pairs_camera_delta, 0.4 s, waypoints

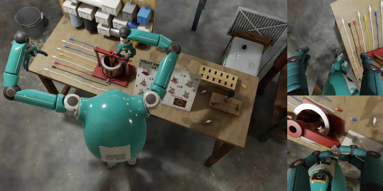R -114 -256 1801, -2 48 88, 99 -12 9, 18, tips 0 -19 129, 12 17 130, -12 15 131. L -672 -213 1706, -2 43 90, 72 -62 31, 126, tips 0 75 145, 12 -74 147, -12 -74 147. Base. Camera 1771, 3 -44 -90

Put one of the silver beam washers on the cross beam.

R: position x=+0 y=+3 z=+5 grip=-14 thumb thumb_x=+0 thumb_y=+4 thumb_z=-2 index index_x=+0 index_y=+0 index_z=+0 middle middle_x=+0 middle_y=-3 middle_z=-1 | L: position x=-1 y=+0 z=+1 | base forward=+0 left=+0 turn_left=+0.0
